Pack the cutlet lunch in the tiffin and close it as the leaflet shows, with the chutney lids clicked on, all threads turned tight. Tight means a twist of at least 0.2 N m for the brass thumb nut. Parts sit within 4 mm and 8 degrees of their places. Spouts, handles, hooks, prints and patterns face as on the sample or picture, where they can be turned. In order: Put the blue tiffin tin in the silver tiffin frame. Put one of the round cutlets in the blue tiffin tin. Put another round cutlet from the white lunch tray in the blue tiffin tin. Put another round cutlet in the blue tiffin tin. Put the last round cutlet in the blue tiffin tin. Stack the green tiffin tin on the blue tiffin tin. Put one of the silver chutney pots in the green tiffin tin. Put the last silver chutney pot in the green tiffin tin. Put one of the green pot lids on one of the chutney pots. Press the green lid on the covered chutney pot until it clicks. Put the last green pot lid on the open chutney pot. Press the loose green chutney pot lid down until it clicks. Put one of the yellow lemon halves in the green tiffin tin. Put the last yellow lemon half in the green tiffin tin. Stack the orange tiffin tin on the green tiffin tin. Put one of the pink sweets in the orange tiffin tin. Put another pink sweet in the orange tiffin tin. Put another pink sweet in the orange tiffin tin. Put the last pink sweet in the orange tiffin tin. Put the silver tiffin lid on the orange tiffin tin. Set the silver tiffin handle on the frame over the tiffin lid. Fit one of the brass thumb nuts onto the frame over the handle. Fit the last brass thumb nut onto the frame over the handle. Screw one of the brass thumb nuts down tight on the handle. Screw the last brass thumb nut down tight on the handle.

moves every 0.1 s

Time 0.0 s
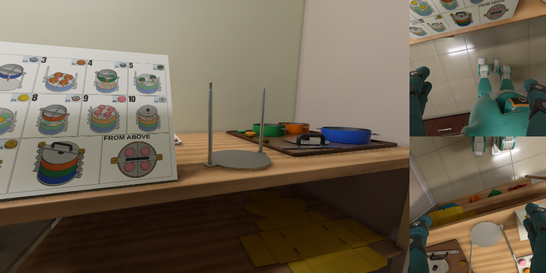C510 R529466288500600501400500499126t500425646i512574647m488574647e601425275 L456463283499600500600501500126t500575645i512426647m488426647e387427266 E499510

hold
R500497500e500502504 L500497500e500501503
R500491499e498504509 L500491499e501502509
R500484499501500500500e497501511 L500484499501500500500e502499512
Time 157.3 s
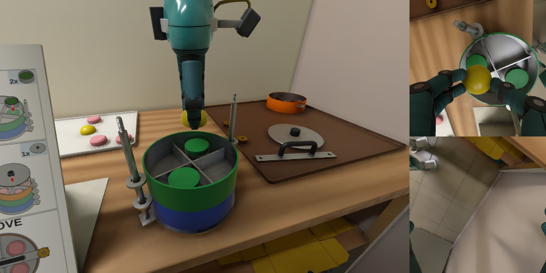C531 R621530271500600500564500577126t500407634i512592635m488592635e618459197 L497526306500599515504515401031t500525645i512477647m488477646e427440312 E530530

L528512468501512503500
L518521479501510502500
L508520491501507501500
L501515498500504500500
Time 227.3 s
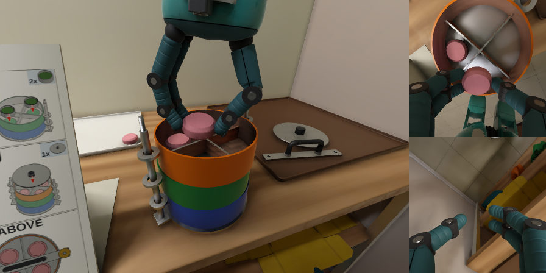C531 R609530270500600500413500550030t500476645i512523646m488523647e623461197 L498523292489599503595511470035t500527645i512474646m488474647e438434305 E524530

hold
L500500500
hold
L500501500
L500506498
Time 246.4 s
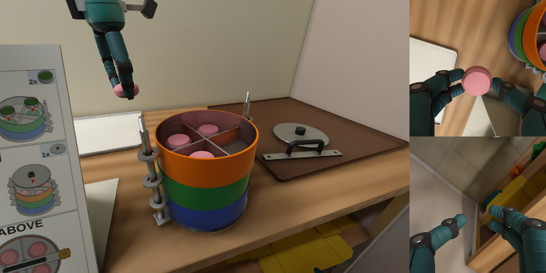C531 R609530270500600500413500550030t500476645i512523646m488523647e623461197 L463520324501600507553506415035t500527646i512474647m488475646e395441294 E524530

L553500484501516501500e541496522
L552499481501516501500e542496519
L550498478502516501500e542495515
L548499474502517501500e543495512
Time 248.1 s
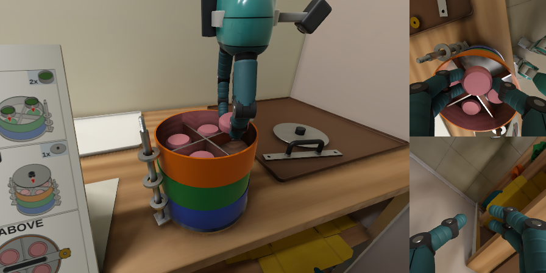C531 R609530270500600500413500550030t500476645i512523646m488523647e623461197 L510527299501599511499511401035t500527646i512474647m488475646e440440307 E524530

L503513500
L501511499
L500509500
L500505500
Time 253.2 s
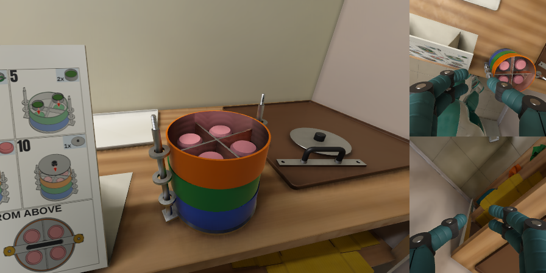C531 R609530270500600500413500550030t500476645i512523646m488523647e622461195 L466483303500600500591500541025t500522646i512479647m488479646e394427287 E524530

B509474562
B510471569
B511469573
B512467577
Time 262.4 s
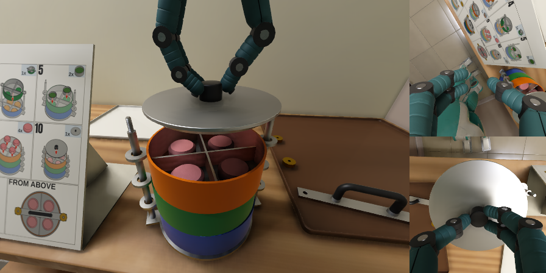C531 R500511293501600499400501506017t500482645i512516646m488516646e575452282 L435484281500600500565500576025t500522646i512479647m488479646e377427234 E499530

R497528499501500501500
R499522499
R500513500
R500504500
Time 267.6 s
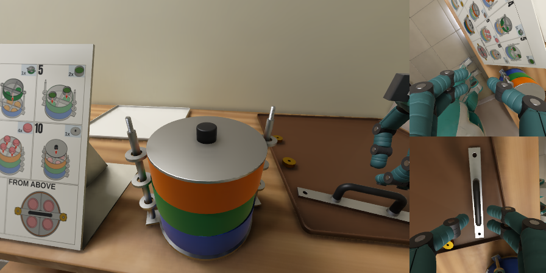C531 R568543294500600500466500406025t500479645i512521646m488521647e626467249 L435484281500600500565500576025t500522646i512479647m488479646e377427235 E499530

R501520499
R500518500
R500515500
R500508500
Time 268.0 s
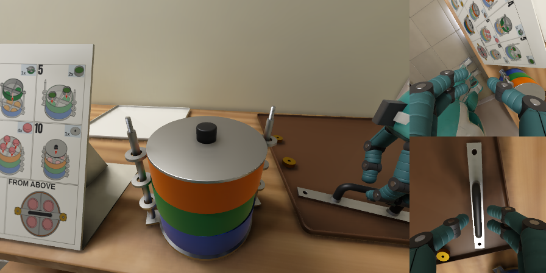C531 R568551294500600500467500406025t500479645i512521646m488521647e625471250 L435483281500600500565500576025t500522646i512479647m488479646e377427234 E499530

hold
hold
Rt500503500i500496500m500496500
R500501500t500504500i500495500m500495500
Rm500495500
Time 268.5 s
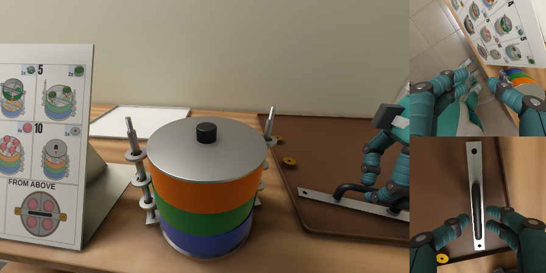C531 R568552294500600500467500406020t500481645i512518647m488518647e625471250 L435483281500600500565500576025t500522646i512479647m488479646e377427234 E499530

Rt500504500i500495500m500495500
Rt500504500i500495500m500495500
Rt500504500i500495500m500495500
Rt500504500i500495500m500495500
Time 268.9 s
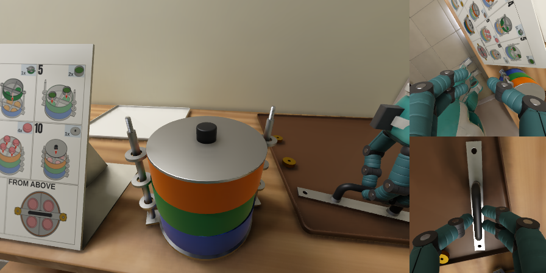C531 R568552294500600500467500406012t500485645i512514647m488513647e625472250 L435483281500600500565500576025t500522646i512479647m488479646e377427234 E499530

Rt500504500i500495500m500495500
Rt500502499i500498499m500497499
Rt500508496i500494497m500493497
Rt500514493i500490495m500489495
Rt500516493i500489495m500489495
Ri500489495m500488495
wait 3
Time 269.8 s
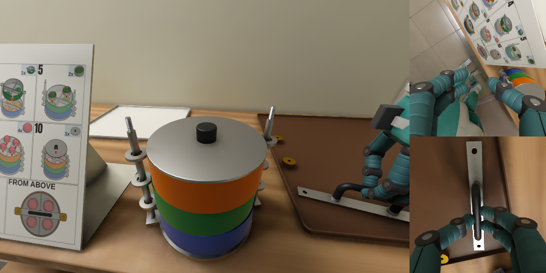C531 R568552294500600500467500406006t500488645i512511646m488510647e625472250 L435483281500600500565500576025t500522646i512479647m488479646e377427234 E499530

R500491500500499500500
R500481500500497500500
R500471501500496500500
R500463501500496500500
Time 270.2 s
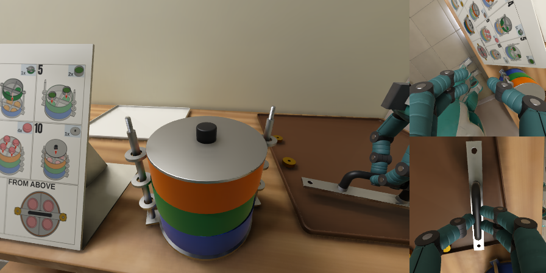C531 R568543294500600500471500404006t500488645i512511646m488510647e626468249 L435483281500600500565500576025t500522646i512479647m488479646e377427234 E499530

R500456500500495500500
R500451500500494500500
R499449501500493500500e499476496
R497449501499493500500
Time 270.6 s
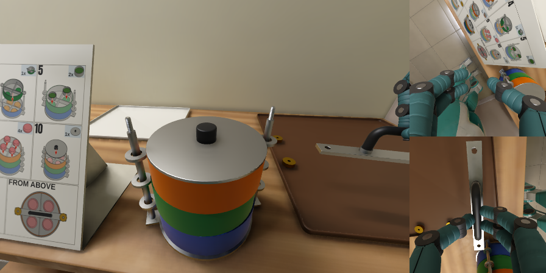C531 R567522294500600501480501402006t500488645i512511646m488510647e626459247 L435484281500600500565500576025t500522646i512479647m488479646e377427234 E499530

R492451501499493500500
R484456500499492500500
R471463500500492500500
R459473500500492500500
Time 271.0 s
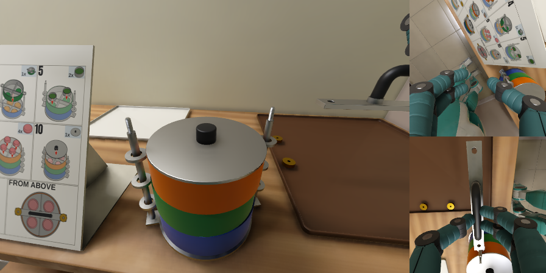C531 R558504293500600500491500400006t500488645i512511646m488510647e622453251 L435484281500600500565500576025t500522646i512479647m488479646e377427234 E499530

R453484500500492500500e471494532
R450491500500493500500e467495533
R449495499500494500500e464498532
R449496499500494500500e461499530
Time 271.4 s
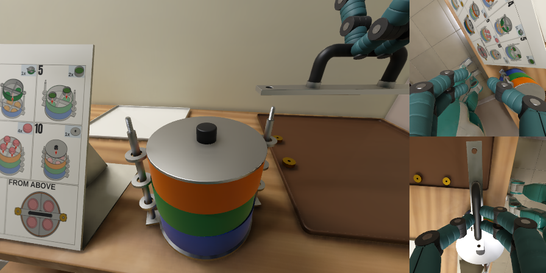C531 R537500293500600500502500400006t500488645i512511646m488510647e608451265 L435484281500600500565500576025t500522646i512479647m488479646e377427234 E499530

R449496500500493501500e460498527
R449497500500493501500e458498525
R449497499500494500500e456498522
R450496499501494500500e455497518
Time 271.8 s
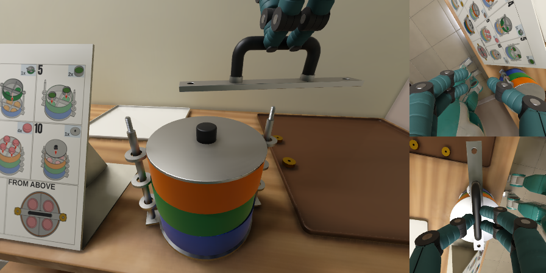C531 R515499293500600499512499401006t500488645i512511646m488510647e590450277 L435484281500600500565500576025t500522646i512479647m488479646e377427234 E499530

R452499499501493501500e457498514
R457503499500493501500
R473509500
R489514500500498500500
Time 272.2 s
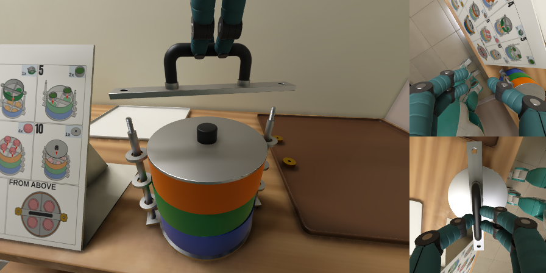C531 R499501293500600500519500402006t500488645i512511646m488510647e574451282 L435484281500600500565500576025t500522646i512479647m488479646e377427234 E499530

R499511500
R501503500500499501500
hold
R500500500
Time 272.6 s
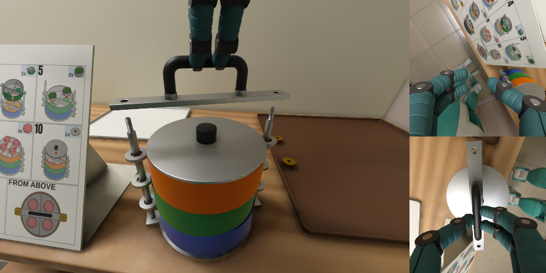C531 R499503293499600500520500402006t500488645i512511646m488510647e574452282 L435484281500600500565500576025t500522646i512479647m488479646e377427234 E499530

hold
R500502500
R500504499501500500500
R499505499501499500500
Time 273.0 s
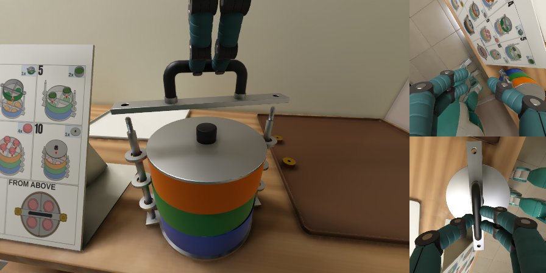C531 R499504293499600500521501402006t500488645i512511646m488510647e574453282 L435484281500600500565500576025t500522646i512479647m488479646e377427234 E499530

R499504499
R500504499
R500505500
R500505500
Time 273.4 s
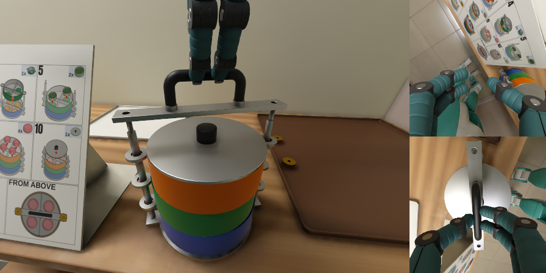C531 R499507293499600500521500402006t500488645i512511646m488510647e574454282 L435484281500600500565500576025t500522646i512479647m488479646e377427234 E499530

R500504500
R500504500
R500505500
R500505500
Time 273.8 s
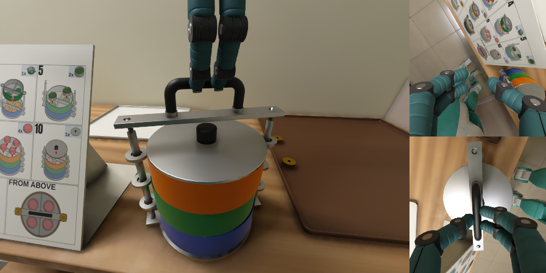C531 R499509293499600501521501402006t500488645i512511646m488510647e574455283 L435484281500600500565500576025t500522646i512479647m488479646e377427234 E499530

R500505500
R500505500
R500504500
R500502500
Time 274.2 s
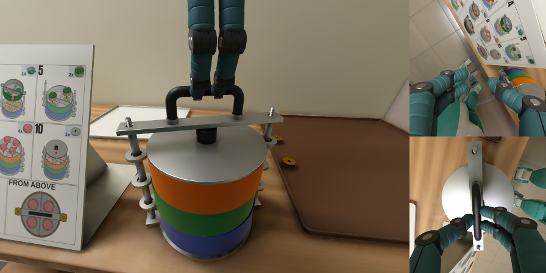C531 R499511293499600500521500402006t500488645i512511646m488510647e574457283 L435484281500600500565500576025t500522646i512479647m488479646e377427234 E499530

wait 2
R500500500t500511495i500492497m500490496
Rt500504499i500497499m500497499
Rt500499500i500501500m500501500
Rt500498500i500502500m500502500
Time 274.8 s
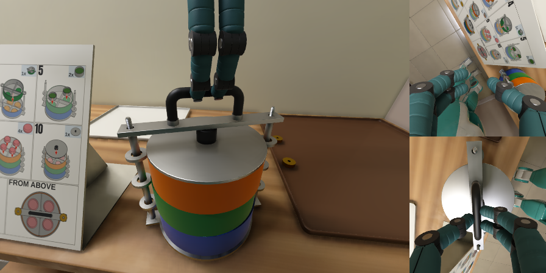C531 R499511293499600500521501402009t500486645i512512647m488511647e574457283 L435484281500600500565500576025t500522646i512479647m488479646e377427234 E499530

Rt500497500i500503500m500503500
Rt500496500i500504500m500504500
Rt500495500i500505500m500506500
Rt500497500
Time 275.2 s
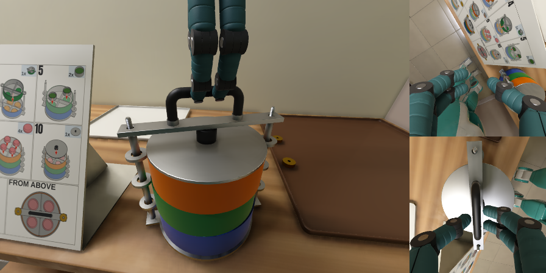C531 R499511293499600500521501402018t500481645i512516646m488516647e574457283 L435484281500600500565500576025t500522646i512479647m488479646e377427234 E499530

hold
hold
Ri500501500
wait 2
R500493500500506500500
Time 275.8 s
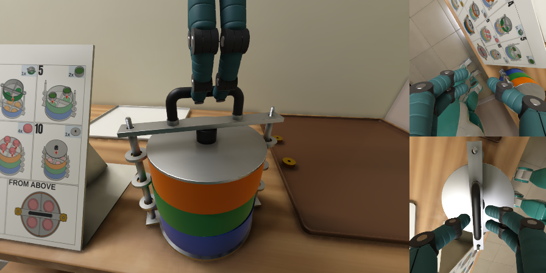C531 R499510293499600500520500402020t500481645i512518646m488518647e574457283 L435484281500600500565500576025t500522646i512479647m488479646e377427234 E499530

R500485500500512500500
R500479500500518500500
R501477501500522500500e499482497
R504478505500526500500e502482496
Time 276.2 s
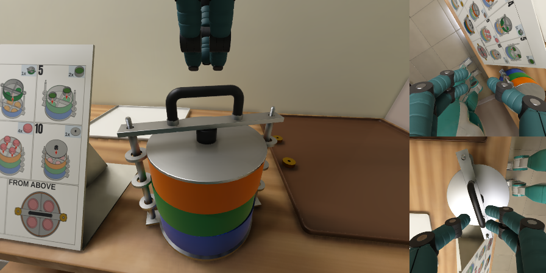C531 R499501293499600501492501400020t500481645i512518646m488518647e574451282 L435484281500600500565500576025t500522646i512479647m488479646e377427234 E499530

R508482510500529500500t500496500i500504500m500504500e505486496
R513490515500531500500t500494500i500506500m500506500
R518498519500532500500
R522505522499532500500
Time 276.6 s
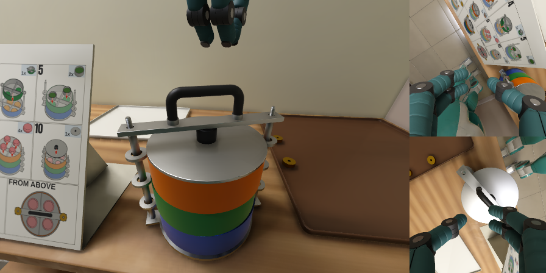C531 R506498300499600500448500415031t500476645i512523647m488523647e577447280 L435484281500600500565500576025t500522646i512479647m488479646e377427234 E499530

R523509525500531500500
R523511526500531500500
R524511526500531500500e512502496
R524511525500531499500e511501496
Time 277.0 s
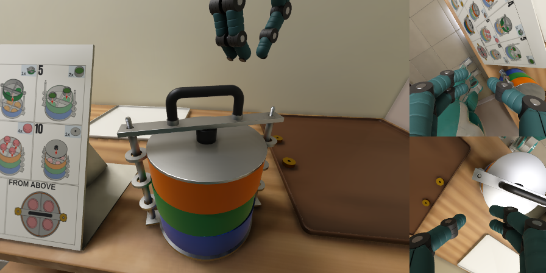C531 R516503311499600500415499448032t500475645i512524647m488524647e583450279 L435484281500600500565500576025t500522646i512479647m488479646e377427234 E499530

R524509525501531499500e510502497
R524512526500531500500e509505499
R524510526500531500500
R524510525500532500500
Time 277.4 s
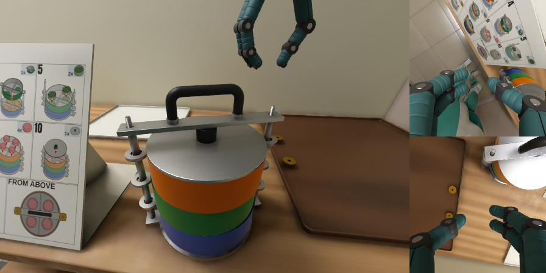C531 R525506321499600500401499486032t500475645i512524647m488524647e587451278 L435483281500600499565500576025t500522646i512479647m488479646e377427235 E499530

R524510525501532499500
R524511526501531499500
R523510526501531500500
R524511526500531500500
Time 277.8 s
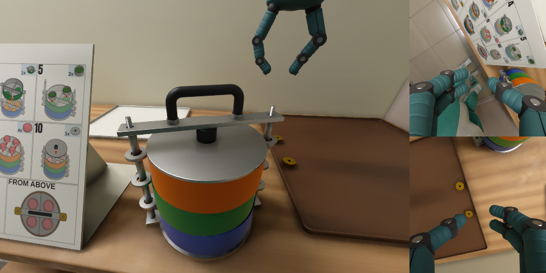C531 R537511333499600500408499539032t500475645i512524647m488524647e588454278 L435483281500600500565500576025t500522646i512479647m488479646e377427234 E499530

R524511525500531500500e496504502
R523511525500531499500
R522511524501531499500
R519516521501531499500
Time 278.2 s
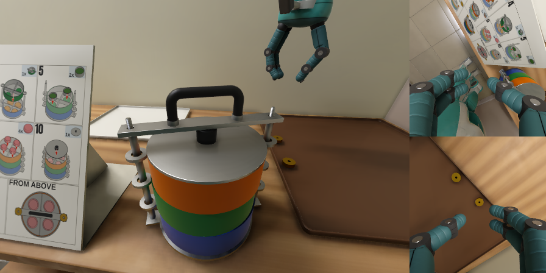C531 R546516343500600500432500573032t500475645i512524647m488524647e586457279 L435484281500600500565500576025t500522646i512479647m488479646e377427234 E499530

R516518517501530500500
R512520513501528500500
R508522508500527500500
R504525505500526499500
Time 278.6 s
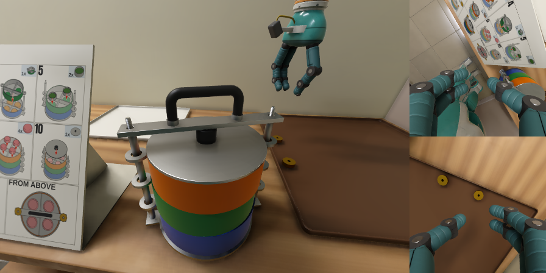C531 R552526349500600500474500596032t500475645i512524647m488524647e583463281 L435484281500600500565500576025t500522646i512479647m488479646e377427234 E499530

R502527503501526499500e497510502
R501529501501526500500e499510501
R500529500501526500500
R500531499500526500500
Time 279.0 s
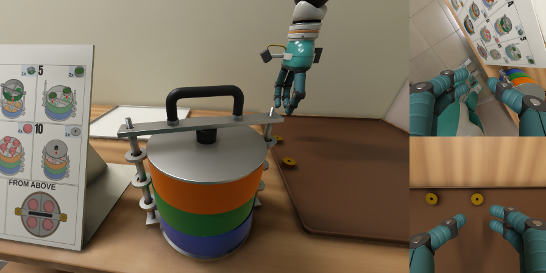C531 R552539349500600500512500599032t500475645i512524647m488524647e582468282 L435484281500600500565500576025t500522646i512479647m488479646e377427234 E499530

R500530499500525500500
R500524500500520500500
R500516500501515500500
R500509500501508500500
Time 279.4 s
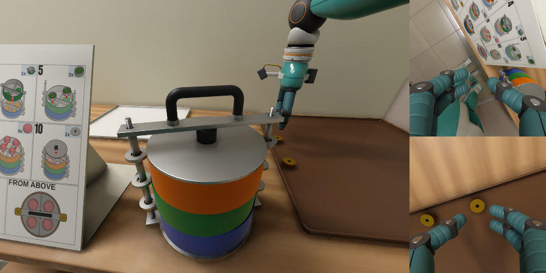C531 R552548349500600500539500592032t500475645i512524647m488524647e581474282 L435484281500600500565500576025t500522646i512479647m488479646e377427234 E499530

hold
hold
hold
R499509499
R499518499
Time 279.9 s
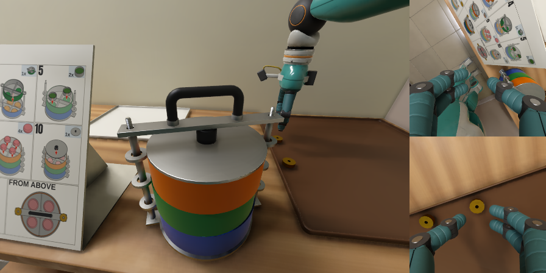C531 R552549349500600500539500592032t500475645i512524647m488524647e580475282 L435484281500600500565500576025t500522646i512479647m488479646e377427234 E499530

R499521499
R499518500
R499517499
R500516499
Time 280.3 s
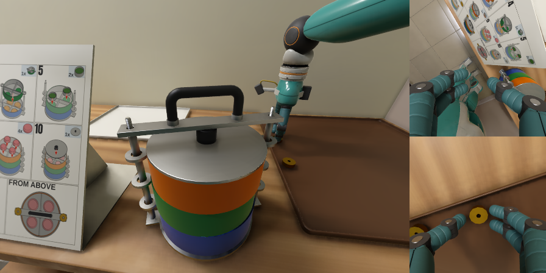C531 R551558349500600500539500592032t500475645i512524647m488524647e579480282 L435484281500600500565500576025t500522646i512479647m488479646e377427234 E499530

R500509500
hold
hold
Rt500504500i500496500m500495500
Rt500505500i500495500m500494500
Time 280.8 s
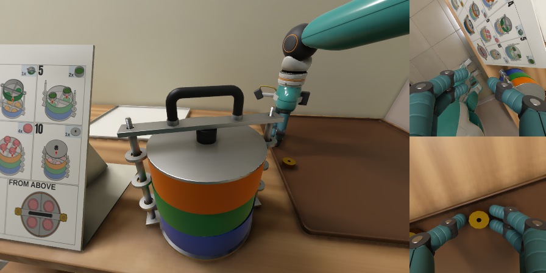C531 R551560349500600500539500592031t500475645i512524647m488524647e578482282 L435484281500600500565500576025t500522646i512479647m488479646e377427234 E499530

Ri500495500
Rt500505500i500495500m500494500
Rt500505500i500495500m500494499
Rt500499500i500495500m500499499
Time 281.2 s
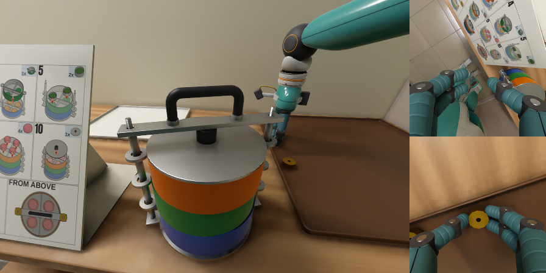C531 R551560349500600500539500592021t500480646i512518647m488518647e578482282 L435484281500600500565500576025t500522646i512479647m488479646e377427234 E499530

Rt500501500i500499500m500498499
Rt500506498i500497499m500495498
Rt500511496i500496498m500492498
Rt500510497i500495498m500493498
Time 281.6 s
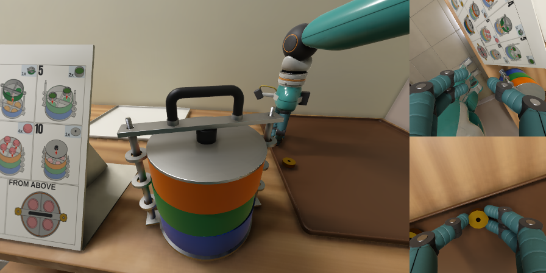C531 R551560349500600500539500592020t500481646i512517647m488518647e578481282 L435484281500600500565500576025t500522646i512479647m488479646e377427234 E499530

Rt500508497m500493498
hold
Ri500494498
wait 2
R500491500499497500500
R499481500499493500500e503486501
